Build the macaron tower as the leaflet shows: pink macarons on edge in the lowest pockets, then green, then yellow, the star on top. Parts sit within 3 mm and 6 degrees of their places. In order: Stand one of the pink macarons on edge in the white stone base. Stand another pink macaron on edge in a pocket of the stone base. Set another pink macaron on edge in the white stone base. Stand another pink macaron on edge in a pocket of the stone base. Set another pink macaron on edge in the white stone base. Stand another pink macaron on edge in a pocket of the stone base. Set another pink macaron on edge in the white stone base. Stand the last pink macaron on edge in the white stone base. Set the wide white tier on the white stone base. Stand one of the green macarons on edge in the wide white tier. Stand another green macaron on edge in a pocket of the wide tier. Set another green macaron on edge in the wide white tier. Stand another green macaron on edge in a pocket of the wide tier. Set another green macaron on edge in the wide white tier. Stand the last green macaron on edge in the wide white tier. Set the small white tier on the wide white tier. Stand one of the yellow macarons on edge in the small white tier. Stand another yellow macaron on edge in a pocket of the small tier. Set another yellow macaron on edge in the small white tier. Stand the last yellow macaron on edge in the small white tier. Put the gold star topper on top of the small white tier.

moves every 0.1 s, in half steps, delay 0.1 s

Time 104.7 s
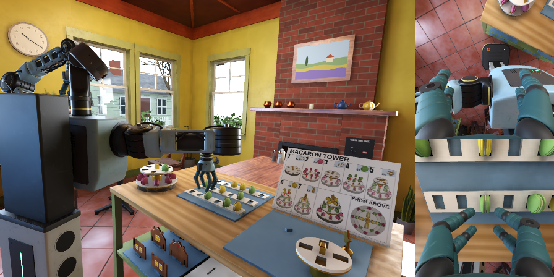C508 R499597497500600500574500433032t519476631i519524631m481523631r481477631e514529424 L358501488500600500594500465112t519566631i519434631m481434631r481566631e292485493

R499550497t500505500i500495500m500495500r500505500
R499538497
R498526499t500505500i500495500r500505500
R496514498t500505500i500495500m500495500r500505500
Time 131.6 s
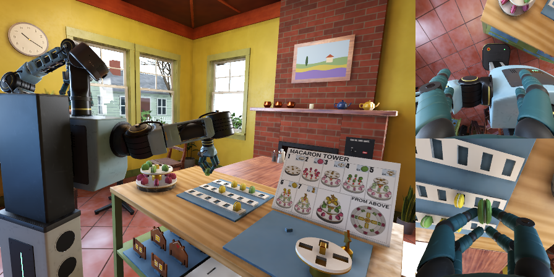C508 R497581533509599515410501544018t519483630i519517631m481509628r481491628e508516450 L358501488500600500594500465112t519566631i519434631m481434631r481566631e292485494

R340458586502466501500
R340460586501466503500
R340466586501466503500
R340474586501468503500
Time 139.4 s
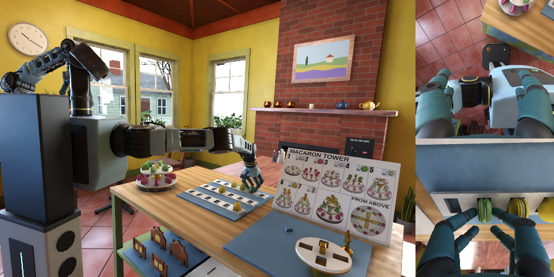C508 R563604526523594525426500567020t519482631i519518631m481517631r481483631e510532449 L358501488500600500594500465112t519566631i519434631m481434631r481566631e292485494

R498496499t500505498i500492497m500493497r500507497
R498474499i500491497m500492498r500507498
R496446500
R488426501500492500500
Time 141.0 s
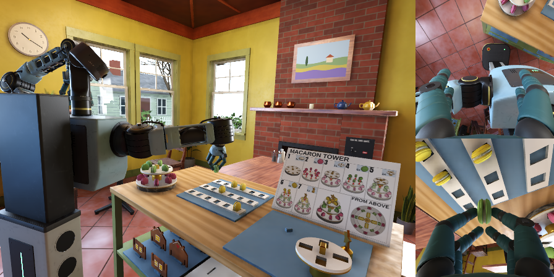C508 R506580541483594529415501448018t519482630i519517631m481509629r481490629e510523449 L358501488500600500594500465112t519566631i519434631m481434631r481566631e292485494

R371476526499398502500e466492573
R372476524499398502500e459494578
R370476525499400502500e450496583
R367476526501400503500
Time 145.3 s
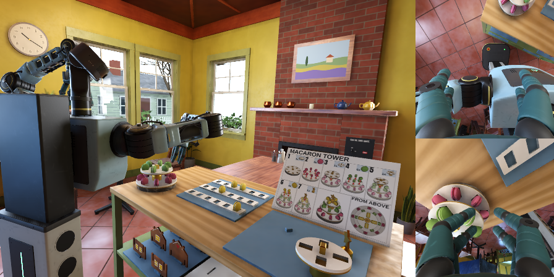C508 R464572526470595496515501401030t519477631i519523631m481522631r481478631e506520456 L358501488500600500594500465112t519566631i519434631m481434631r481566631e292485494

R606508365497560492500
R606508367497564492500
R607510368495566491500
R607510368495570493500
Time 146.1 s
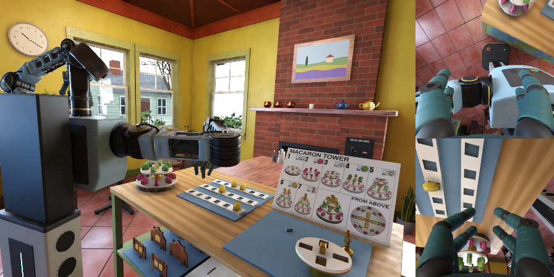C508 R501575483483598513441501419030t519477631i519523631m481522631r481478631e510533400 L358501488500600500594500465112t519566631i519434631m481434631r481566631e292485494

R615510367488576492500e441548398
R615510367488576492500e440540413
R615510365487576494500e441532424
R615508365487576494500e448520439
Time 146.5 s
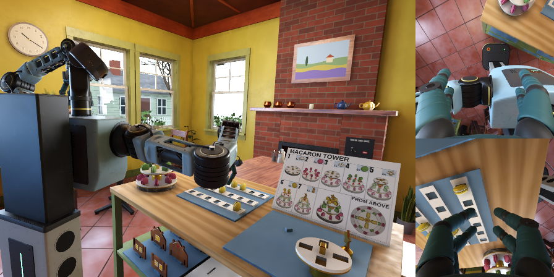C508 R520577461492599513412500452030t519477631i519523631m481522631r481478631e499540384 L358501488500600500594500465112t519566631i519434631m481434631r481566631e292485494

R616510363488574496500e457504452
R617510361488572496500e464490460
R620508361488570496500
R618506360488568496500
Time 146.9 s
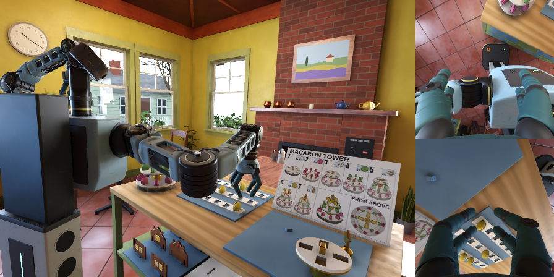C508 R540579439498599510400499492030t519477631i519523631m481523631r481478631e493540377 L358501488500600500594500465112t519566631i519434631m481434631r481566631e292485494

R619506358487564498500e501486498
R617508357489560499500e510486507
R617508357489556499500e523484520
R614508358489552499500e535480533
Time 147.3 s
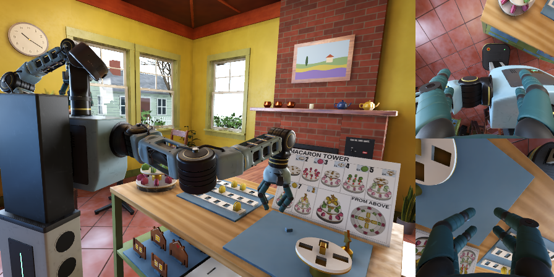C508 R561580415499600505404498527030t519477631i519523631m481523631r481478631e494538378 L358501488500600500594500465112t519566631i519434631m481434631r481566631e292485494

R608506366491546500500e543478548
R598506377492538498500e554476562
R576504404493528496500e548478561
R552502430493520496500e537486556
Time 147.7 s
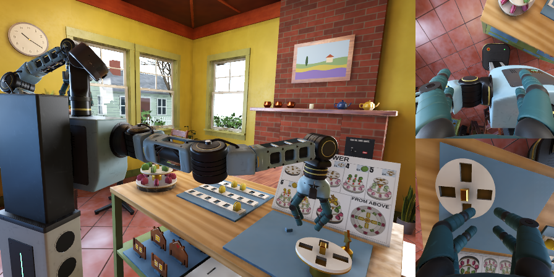C508 R578581394499600502413498549030t519477631i519523631m481523631r481478631e502534387 L358501488500600500594500465112t519566631i519434631m481434631r481566631e292485494

R529500459e524490537
hold
hold
hold
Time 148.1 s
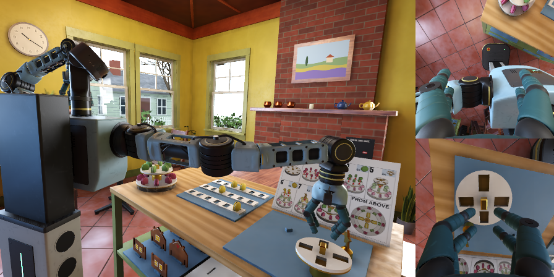C508 R582581389500600501415499553030t519477631i519523631m481523631r481478631e505533392 L358501488500600500594500465112t519566631i519434631m481434631r481566631e292485494

hold
hold
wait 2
R495498502
hold
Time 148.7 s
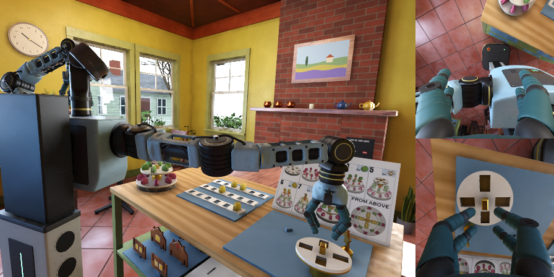C508 R582582389500600500415500553030t519477631i519523631m481523631r481478631e505533391 L358501488500600500594500465112t519566631i519434631m481434631r481566631e292485494

R495498502
hold
hold
hold
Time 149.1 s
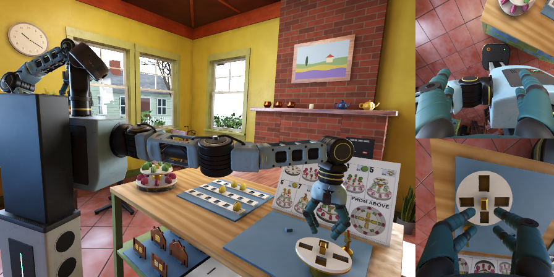C508 R581582389500600500415500553030t519477631i519523631m481523631r481478631e505533391 L358501488500600500594500465112t519566631i519434631m481434631r481566631e292485494

R498518499
R499540497
R499550497
R498548499t500507500i500494500m500495501r500505500
R498536499t500512500i500488500m500489501r500511500
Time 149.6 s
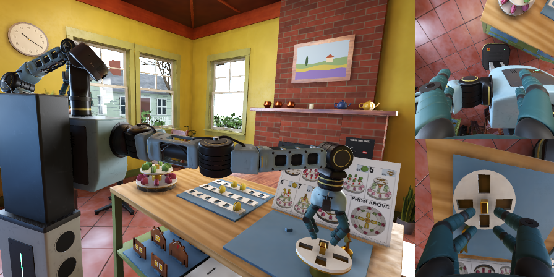C508 R581588389500600500415500553029t519477631i519523631m481523631r481478631e505534391 L358501488500600500594500465112t519566631i519434631m481434631r481566631e292485494

R497526501t500506500m500489500r500511500
Rt500506500i500494500m500494500r500505500
Rt500502499m500498499
R498500499t500507497i500494497m500494497r500505497
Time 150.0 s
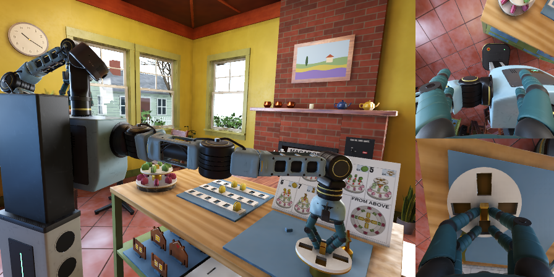C508 R581592389500600500415500553012t519486632i519513631m481513631r481487631e505535391 L358501488500600500594500465112t519566631i519434631m481434631r481566631e292485494

Rt500510496i500488495m500489495r500511495
Rt500510496i500486494m500487495r500512495
Rt500511496i500484493m500489495r500511495
Rt500510496r500507497
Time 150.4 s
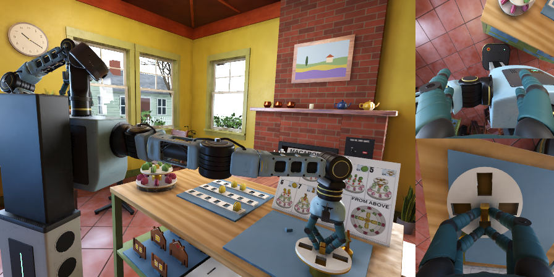C508 R582593389500600500415500553009t519488631i519513631m481505628r481493628e505535391 L358501488500600500594500465112t519566631i519434631m481434631r481566631e292485494

Ri500485493m500493497
Rt500509496m500494497r500506497
R497494501i500486494
R498478499i500487494
R497462501
R488444510t500509497i500486494
R475436523502498501500
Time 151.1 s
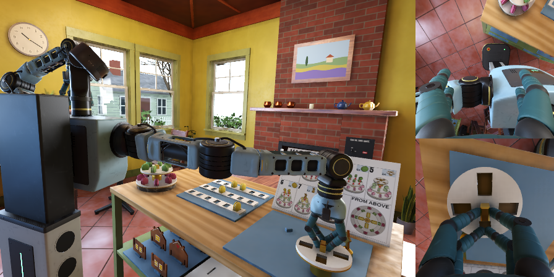C508 R582589389500600500415500553009t519488630i519513631m481506628r481493628e504534390 L358501488500600500594500465112t519566631i519434631m481434631r481566631e292485494

R452440548500494500500e469504454
R428450574500488500500e457514443
R409464595500482500500e454522444
R399470606502480501500t500508497i500487494m500495498r500505498e457512452
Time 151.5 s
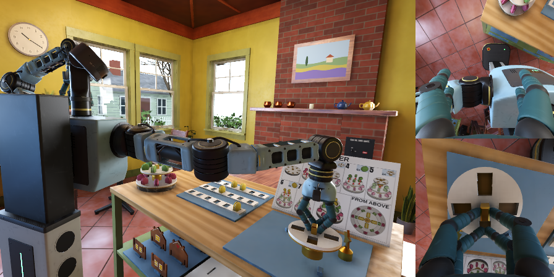C508 R574580398501600500413501549009t519488631i519513631m481506628r481493628e498535381 L358501488500600500594500465112t519566631i519434631m481434631r481566631e292485494

R392476610501476503500i500487495m500496498r500504498e467498464
R392478612501474503500t500507497i500488495e474478472
R391480613502472505500e481476480
R389480613502472505500m500496498e491486491
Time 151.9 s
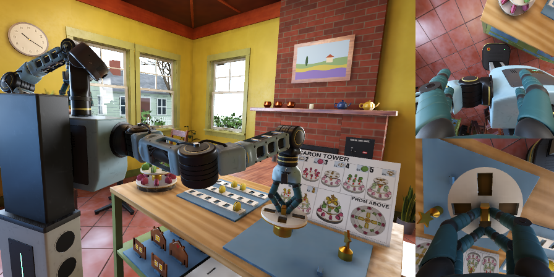C508 R557576416502600499407502537009t519488631i519513631m481506628r481493628e492534375 L358501488500600500594500465112t519566631i519434631m481434631r481566631e292485494

R389480613502470505500e505500504
R389478613503468504500e514506513
R392478612501466503500e523506522
R392478612501464503500e532500531
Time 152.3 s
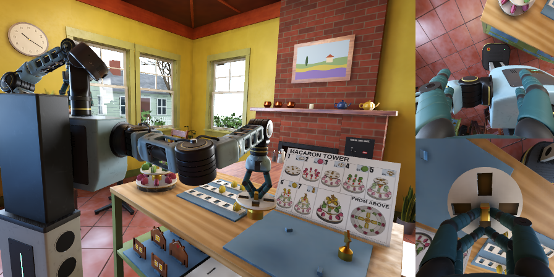C508 R539573435501600500402501521009t519488631i519513631m481506628r481493628e494534377 L358501488500600500594500465112t519566631i519434631m481434631r481566631e292485494

R390478611501464503500e538498541
R389478613501462503500e546494552
R390478611501462503500e552492566
R388478610501462503500e557488579
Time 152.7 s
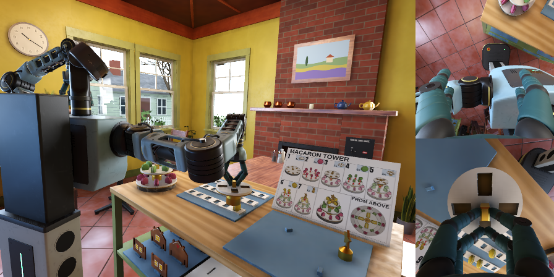C508 R521569454501600500400501500009t519488631i519513631m481506628r481493628e501533385 L358501488500600500594500465112t519566631i519434631m481434631r481566631e292484494

R388478610501462503500i500487494
R388478610501462503500
R389478608501462503500
R389478608501462503500
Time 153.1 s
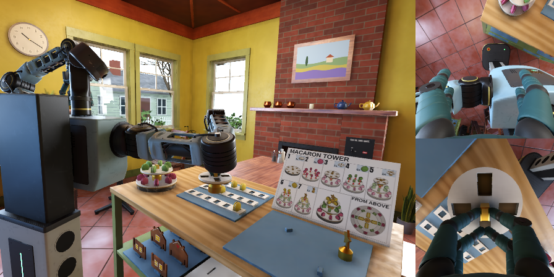C508 R503566473501600499402501478009t519488631i519513631m481506628r481493628e510530402 L358501488500600500594500465112t519566631i519434631m481434631r481566631e292485494

R389478608501462503500
R389478608501462503500
R389478608501462503500t500508497m500495498r500505498e505472649
R388478605501462503500
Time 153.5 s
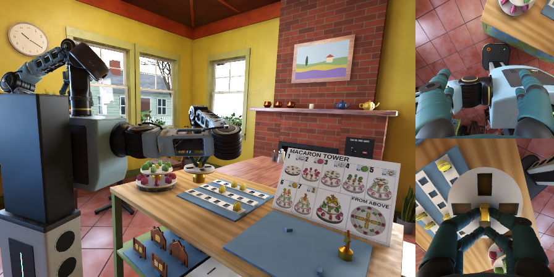C508 R486562491501600499410500457009t519488631i519513631m481506628r481493628e514526427 L358501488500600500594500465112t519566631i519434631m481434631r481566631e292485494

R390478606502464501500
R390478606502466501500
R390478606502466501500
R395478600502468501500
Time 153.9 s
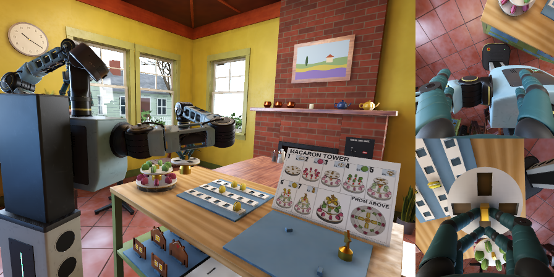C508 R468559509500600499420500440009t519488631i519513631m481506628r481493628e509522452 L358501488500600500594500465112t519566631i519434631m481434631r481566631e292485494

R424484569504478502500
R457490537
hold
hold
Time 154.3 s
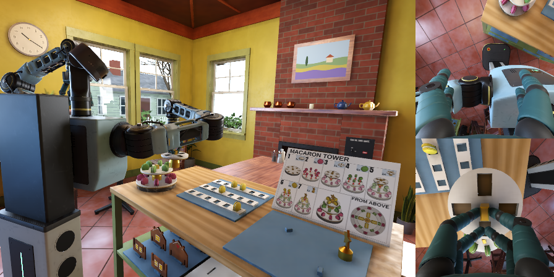C508 R456557520500600499428500431009t519488631i519513631m481506628r481493628e503520463 L357502488500600500594500465112t519566631i519434631m481434631r481566631e292485494

hold
R499498497500500500500
R480496517500494500500
R449492549500486500500
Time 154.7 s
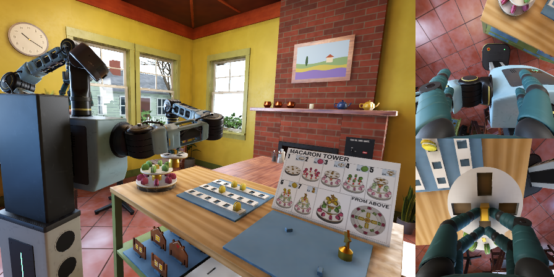C508 R456557520500600500428500430009t519488631i519513631m481506628r481493628e502520463 L358501488500600500594500465112t519566631i519434631m481434631r481566631e292485494

R420490581500480500500
R402492599501476498500
R396496603501476498500
R398500599503478499500
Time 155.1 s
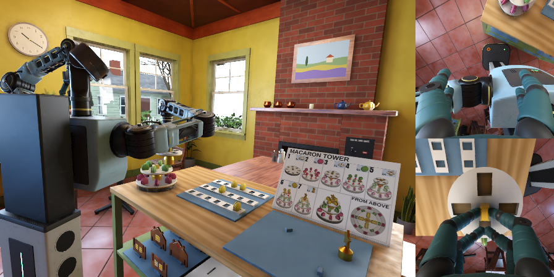C508 R444556534500600499437499423009t519488631i519513631m481506628r481493628e488518478 L358501488500600500594500465112t519566631i519434631m481434631r481566631e292485494

R409506589503482499500
R425512575503488499500
R445520553503492499500
R467526531
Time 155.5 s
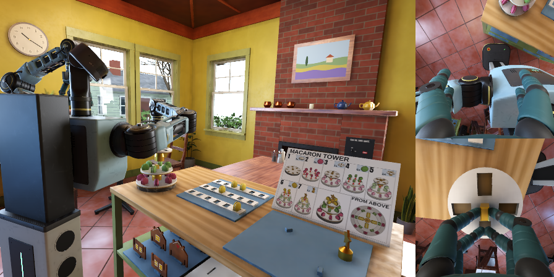C508 R429557549500600498444499417009t519488631i519513631m481506628r481493628e470518489 L357502488500600500594500465112t519566631i519434631m481434631r481566631e292485493

R485524513
R496516503
R500506500502500501500
R501500498
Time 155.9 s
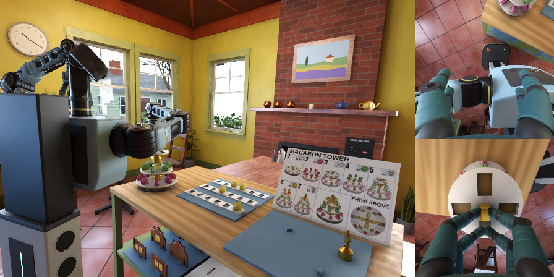C508 R426561552500600499445500416009t519488631i519513631m481506628r481493628e468519490 L357502488500600500594500465112t519566631i519434631m481434631r481566631e292485493

hold
hold
hold
hold
R503498495
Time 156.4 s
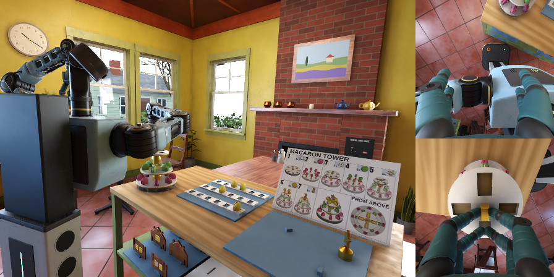C508 R426561552500600500445500416009t519488631i519513631m481506628r481493628e468519490 L357502488500600500594500465112t519566631i519434631m481434631r481566631e292485493

hold
R503498495
hold
hold
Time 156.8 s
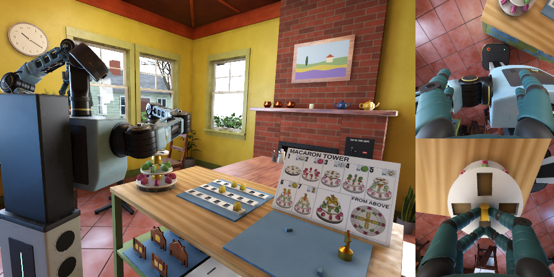C508 R426561552500600500445500416009t519488631i519513631m481506628r481493628e469519489 L357502488500600500594500465112t519566631i519434631m481434631r481566631e292485494

hold
R502500496501500498500
R501504498502500496500
R501506498
R501508498
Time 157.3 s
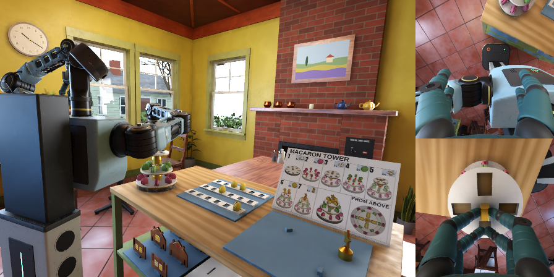C508 R426562552501600500445501416009t519488631i519513631m481506628r481493628e469519490 L357502488500600500594500465112t519566631i519434631m481434631r481566631e292485494

R502510496
R502512496
R502512496
R502510496
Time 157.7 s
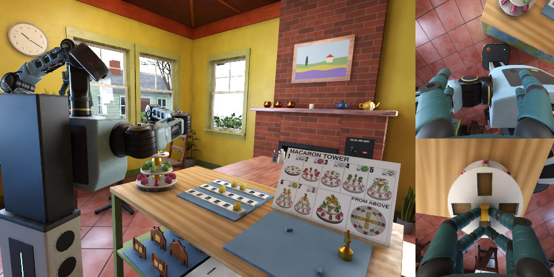C508 R426565552502600500445501416009t519488631i519513631m481506628r481493628e469520490 L357502488500600500594500465112t519566631i519434631m481434631r481566631e292485494

R502510496
R499510497
R499510497
R501510498
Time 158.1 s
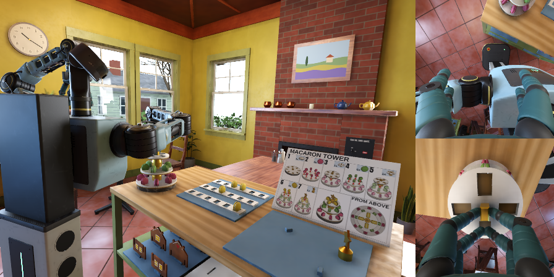C508 R426567552501600500445501416009t519488631i519513631m481506628r481493628e469521490 L357502488500600500594500465112t519566631i519434631m481434631r481566631e292485494

R502510496
R502510496
R502512496
R502510496
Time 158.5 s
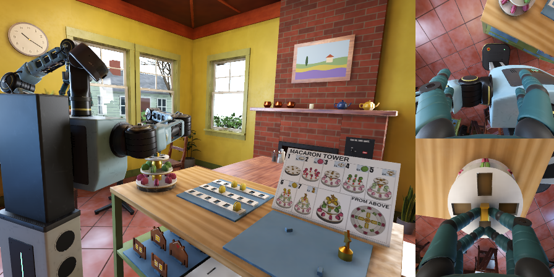C508 R426569552502600500446501416009t519488631i519513631m481506628r481493628e470522490 L357502488500600500594500465112t519566631i519434631m481434631r481566631e292485494

R502508496
hold
hold
hold
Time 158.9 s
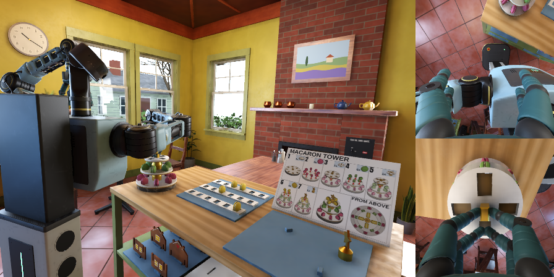C508 R426570552502600500445501416009t519488631i519513630m481506628r481493628e470523490 L357502488500600500594500465112t519566631i519434631m481434631r481566631e292485494

R501498498t500506498i500489496m500496498r500504499
Rt500502499i500496498m500498499r500501499
Rt500499500i500501500m500501500r500499500
R502496496t500497500i500503500m500503500r500497500
Rt500495500i500505500m500505500r500495500
R502490496t500490500i500510500m500512502r500489502
R501472498t500492500i500507500m500513502r500488502
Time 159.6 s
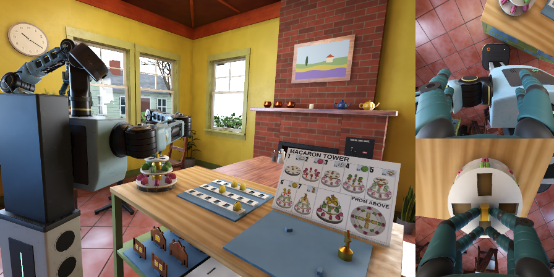C508 R426569552502600500445501416020t519482631i519518631m481511629r481488629e470523490 L357502488500600500594500465112t519566631i519434631m481434631r481566631e292485494

R504450495m500511502r500490502
R520442483502496501500m500507501
R541446467502492501500t500499500i500501500m500505501r500496501
R575470439500482500500
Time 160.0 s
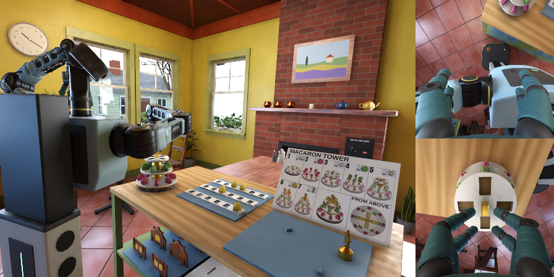C508 R429561550501600501447502415030t519477631i519523631m481522631r481479631e473519488 L357502488500600500594500465112t519566631i519434631m481434631r481566631e292485494

R603498417500472500500
R622522402498462499500
R627536395497456501500r500499500
R628544394497450501500e615528385
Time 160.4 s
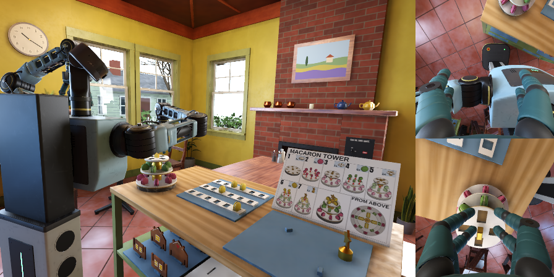C508 R447563536501600502464502407031t519476631i519523631m481523631r481477631e493521475 L357501488500600500594500465112t519566631i519434631m481434631r481566631e292485494

R626548393497446501500
R627550391496442500500
R627550391496438498500
R628552389496436498500
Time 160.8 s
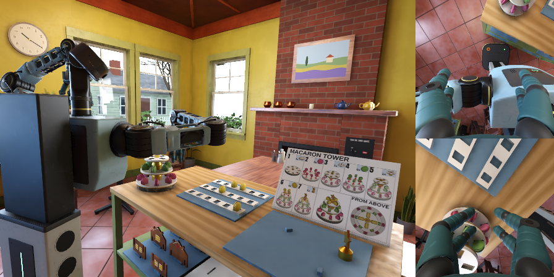C508 R468571518500600502496502400031t519476631i519523631m481523631r481477631e509527453 L357501488500600500594500465112t519566631i519434631m481434631r481566631e292485494

R630550390496436498500
R630550390496436500500
R631550393496438500500
R631550393498440499500
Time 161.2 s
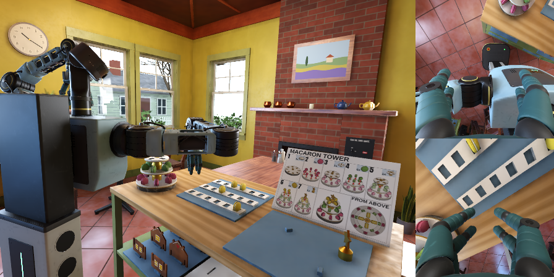C508 R490579500499600501532501405031t519476631i519523631m481523631r481477631e514530427 L358501488500600500594500465112t519566631i519434631m481434631r481566631e292485494

R633550394498442499500
R633550394498446499500
R630548394499450497500
R621544403499458497500
